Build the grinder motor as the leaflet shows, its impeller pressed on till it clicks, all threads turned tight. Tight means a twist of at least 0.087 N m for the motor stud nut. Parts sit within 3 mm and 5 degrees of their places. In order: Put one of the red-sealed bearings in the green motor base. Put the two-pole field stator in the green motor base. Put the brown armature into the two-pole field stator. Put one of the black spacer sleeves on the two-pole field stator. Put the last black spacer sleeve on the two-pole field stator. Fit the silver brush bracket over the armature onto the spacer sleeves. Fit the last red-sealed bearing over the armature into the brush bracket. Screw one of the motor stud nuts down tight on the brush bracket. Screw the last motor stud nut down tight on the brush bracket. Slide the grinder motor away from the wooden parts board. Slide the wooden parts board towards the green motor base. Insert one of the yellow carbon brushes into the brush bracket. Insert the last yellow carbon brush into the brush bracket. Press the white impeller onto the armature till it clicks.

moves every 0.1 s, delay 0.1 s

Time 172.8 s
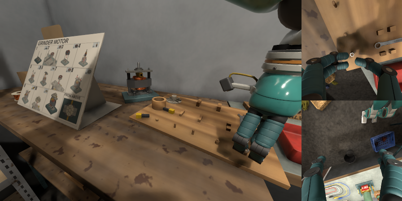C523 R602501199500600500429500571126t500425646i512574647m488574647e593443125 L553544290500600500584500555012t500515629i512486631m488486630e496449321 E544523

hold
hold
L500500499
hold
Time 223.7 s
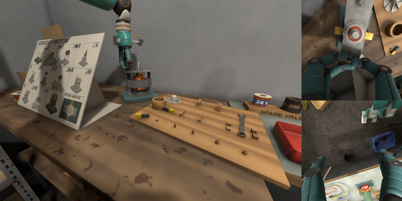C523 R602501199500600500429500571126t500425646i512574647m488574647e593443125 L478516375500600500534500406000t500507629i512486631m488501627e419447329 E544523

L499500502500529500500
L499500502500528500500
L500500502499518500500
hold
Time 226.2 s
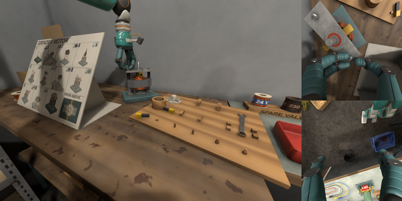C523 R602501199500600500429500571126t500425646i512574647m488574647e593443125 L478516375500600500492500400009t500514630i512487631m488488630e419447329 E544523

L501500498500452500500
L501502498499452500500
L502500498500452500500
L502500498500452500500
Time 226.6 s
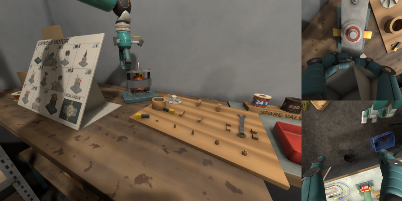C523 R602501199500600500429500571126t500425646i512574647m488574647e593443125 L478516375500600500553500415010t500514630i512487631m488488631e420447329 E544523

L502500498500453500500
L502500499500453500500e502496500
L502501500500456500500
L502500500500473500500i500501500
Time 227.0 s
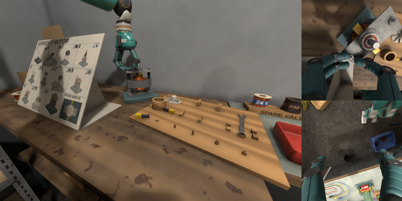C523 R602501199500600500429500571126t500425646i512574647m488574647e593443125 L479516374500600500596500474009t500514630i512487631m488488631e420446329 E544523

L501500500500490500500
hold
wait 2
Lt500496500m500504500
Lt500495500m500505500
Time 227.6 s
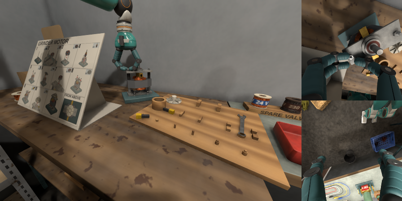C523 R602501199500600500429500571126t500425646i512574647m488574647e593443125 L479516374500600500597500477009t500514630i512487631m488488631e420446329 E544523

Lt500495500m500505500
Lt500496500m500505500
Lt500498500m500504500
Lt500494495i500507496m500505496
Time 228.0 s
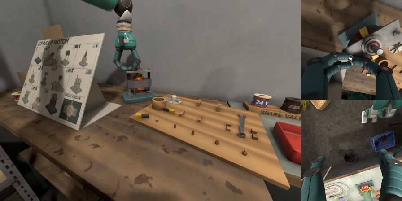C523 R602501199500600500429500571126t500425646i512574647m488574647e593443125 L479516374500600500597500477002t500509630i512487631m488494631e420446329 E544523

Lt500486489i500514492m500510492
Lt500481483i500519488m500514489
Lm500511492
Lt500480483i500521487m500510493
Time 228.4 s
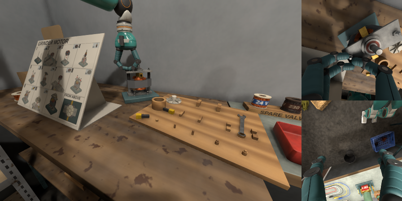C523 R602501199500600500429500571126t500425646i512574647m488574647e593443125 L479516374500600500597500477000t500508630i512486631m488501626e420446329 E544523

Lt500482486i500519489m500508495
Lt500485489i500517491m500505497
Lt500489492i500514494m500502499
L499501500500502500500t500490493i500513494m500501499
L499501500500512500500
L498501500500524500500t500489491m500502498
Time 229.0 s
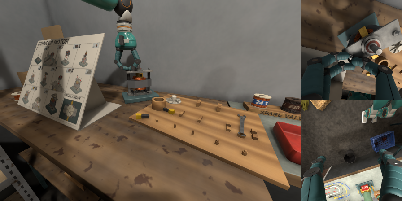C523 R602501199500600500429500571126t500425646i512574647m488574647e593443125 L479516374500600500596500474000t500508630i512487631m488500627e420446329 E544523

L498501501500529500500t500487490i500515492m500504497
L498501501500530500500t500485488i500517491m500506496
L498501501500530500500t500483486i500519489m500507495
L499501501500527500500t500481484i500520488m500509494
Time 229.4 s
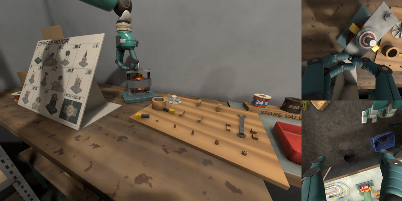C523 R602501199500600500429500571126t500425646i512574647m488574647e593443125 L478516374500600500576500436000t500508630i512486631m488501627e420447329 E544523

L499501501500517500500t500480483i500522487m500510493
hold
L500501501499501500500t500479482i500523486
hold
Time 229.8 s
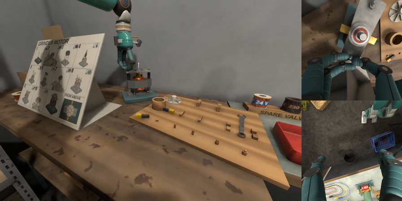C523 R602501199500600500429500571126t500425646i512574647m488574647e593443125 L478516374500600500561501421000t500508630i512486632m488502627e419447329 E544523

hold
L500501501500512500500
L499501501500525500500e499497499
L499501502500530500500
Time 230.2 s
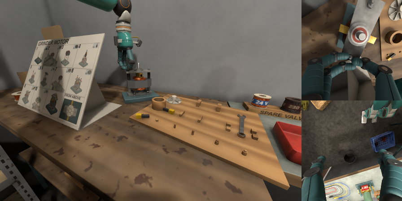C523 R602501199500600500429500571126t500425646i512574647m488574647e593443125 L478516375499600500546500411000t500508630i512486631m488502627e419447329 E544523

L500501502500528500500
L501501502500517499500
hold
hold
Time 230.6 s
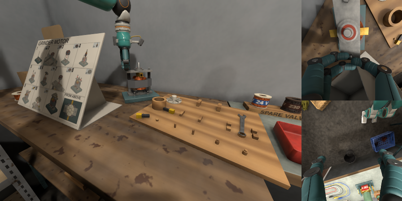C523 R602501199500600500429500571126t500425646i512574647m488574647e593443125 L477516375500600500521500402000t500507630i512486631m488502627e419447329 E544523

L502501501500512500500
L501501502500525500500
L502500502500529500500
L502500502500528500500
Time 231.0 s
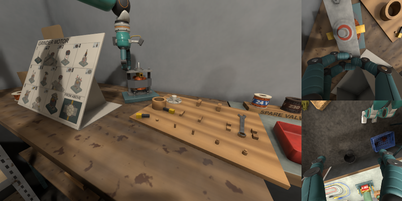C523 R602501199500600500429500571126t500425646i512574647m488574647e593443125 L477516375500600500497500400000t500507630i512486632m488502627e419447329 E544523

L502501501500518500500
hold
hold
L500500500
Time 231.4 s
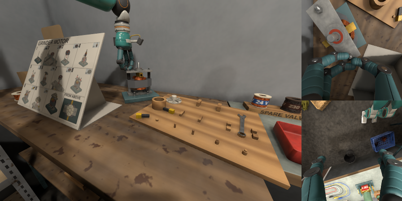C523 R602501199500600500429500571126t500425646i512574647m488574647e593443125 L477516375500600500476500403000t500507630i512486632m488502627e419447329 E544523

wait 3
Lt500483487i500521488m500508494
Lt500492495i500510496m500504498
Lt500501500i500500501m500499500
Lt500503500i500498500m500498500
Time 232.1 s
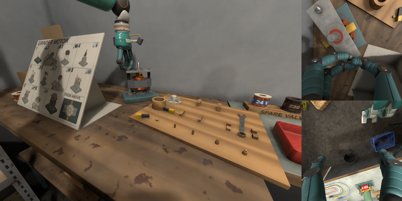C523 R602501199500600500429500571126t500425646i512574647m488574647e593443125 L477516376500600500477500403000t500507630i512486632m488502627e419447329 E544523

Lt500504500i500496500m500496500
Lt500505500i500495500m500495500
Lt500507500i500493499m500487501
Lm500488502
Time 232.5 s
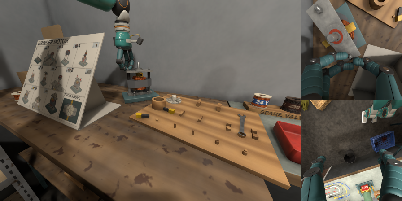C523 R602501199500600500429500571126t500425646i512574647m488574647e593443125 L477516375500600500476500403007t500513630i512482632m488496628e419447329 E544523

Lt500503500i500497499m500490502
Li500502500m500495502
Li500506500
L501494500i500506500
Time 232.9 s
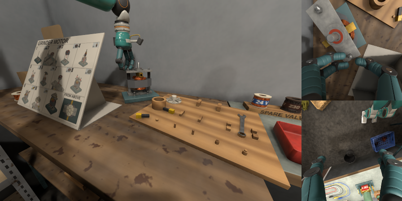C523 R602501199500600500429500571126t500425646i512574647m488574647e593443125 L477516375500600500476500403014t500516630i512482631m488486630e419447329 E544523

L502487500
L502483500
L500484500i500501500
L500490500
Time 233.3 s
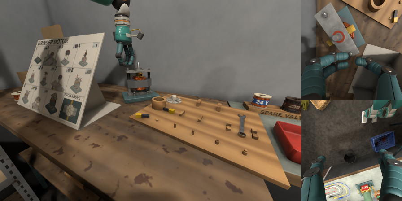C523 R602501199500600500429500571126t500425646i512574647m488574647e593443125 L477510375500600500477500403013t500516630i512485631m488486630e419446328 E544523

L500496500
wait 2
Lt500501501i500499501m500498502
Lt500511510i500489510m500488510
Lt500530517i500469517m500468517
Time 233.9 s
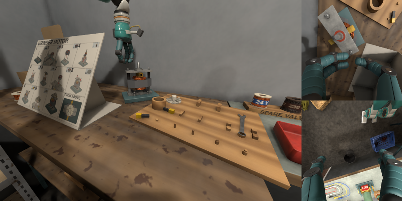C523 R602501199500600500429500571126t500425646i512574647m488574647e593443125 L477508375500600500477500403014t500516630i512485632m488485631e419446328 E544523

Lt500548515i500451515m500450515
Lt500546506i500453506m500453506
Lt500530500i500470499
Lt500516497i500486497m500486497
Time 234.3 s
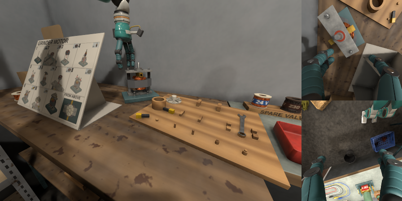C523 R602501199500600500429500571126t500425646i512574647m488574647e593443125 L477509375500600500477500403113t500565648i512434649m488434648e419446328 E544523

Lm500495499
hold
hold
L501497501500499500500t500493500i500507500m500507500
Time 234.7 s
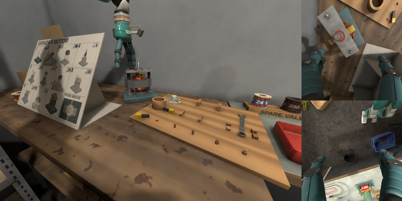C523 R602501199500600500429500571126t500425646i512574647m488574647e593443125 L477509375500600500476500403126t500575645i512427646m488426647e419446328 E544523

L503494501500498500500t500487500i500512500m500512500
L506493502500496500500t500488500i500512500m500511500
L508494503500494500500t500491500i500511500m500510500
L510496504500491500500t500493500i500511500m500511500
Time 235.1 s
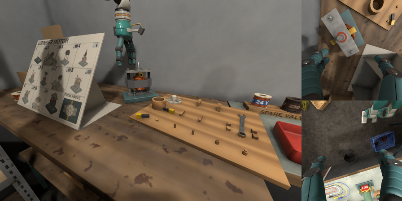C523 R602501199500600500429500571126t500425646i512574647m488574647e593443125 L479506376500600500481500402107t500563646i512439647m488438647e421445329 E544523

L512498504500490500500t500494500i500511500m500511500
L513498505500489500500t500495500i500511500m500511500
L515498505500488500500t500494500i500511500m500511500
L515499505500488500500t500493500i500512500m500511500
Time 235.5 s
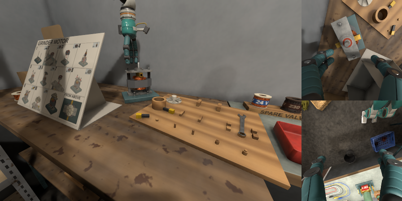C523 R602501199500600500429500571126t500425646i512574647m488574647e593443125 L485505378500600500499500400085t500555646i512453647m488452647e427445331 E544523

L514500505500489500500t500492500i500512500m500511500
L513500505500489500500t500491500i500505500m500510500
L512500505500490500500t500491500i500505500m500505500
L511500504500491500500t500491500m500504500
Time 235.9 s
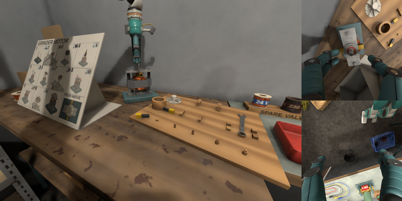C523 R602501199500600500429500571126t500425646i512574647m488574647e593443125 L491505380500600500514500401066t500546646i512463647m488463647e433446333 E544523

L511501504500491500500t500491500
L510501504500492500500t500497499i500505499m500505499
L509502503500493500500t500487498i500512498m500512498
L507502503500494500500t500496499i500503499m500502499
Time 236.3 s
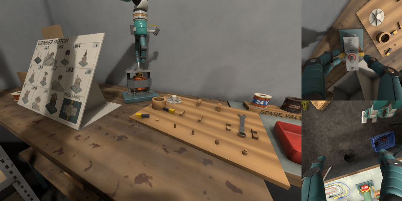C523 R602501199500600500429500571126t500425646i512574647m488574647e593443125 L495505382500600500527500404054t500538645i512467646m488467647e438447334 E544523

L506503502500495500500t500499500i500497500m500497500
L505503502500496500500t500504501
L503503501501497500500m500496501
L502503500i500498501
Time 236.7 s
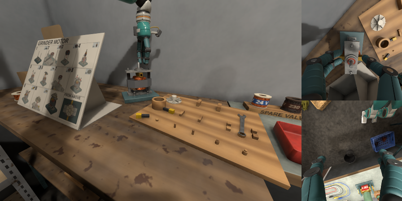C523 R602501199500600500429500571126t500425646i512574647m488574647e593443125 L498506383500600500534500406051t500535645i512467646m488467646e441447335 E544523

L500501500
hold
hold
hold
L500507500e500499500
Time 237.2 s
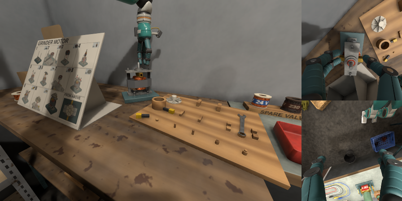C523 R602501199500600500429500571126t500425646i512574647m488574647e593443125 L498507383500600500534500406053t500535646i512466647m488466647e440447335 E544523

L500513500e500501500
L500515500
L500514500
L499515500
